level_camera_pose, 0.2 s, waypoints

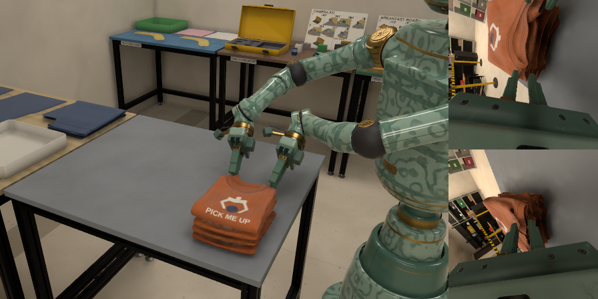R 45 595 1022, -19 59 -79, 25 80 54, 20. L 159 596 976, -45 59 -67, 24 80 55, 20. Base. Camera 686, 1 45 89, 100 -3 0
R511649506481559421525580554020 L540649494455559433524580555020 B500500500

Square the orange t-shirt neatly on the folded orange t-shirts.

R511647506483561423525579556023 L540648494456561434525579556023
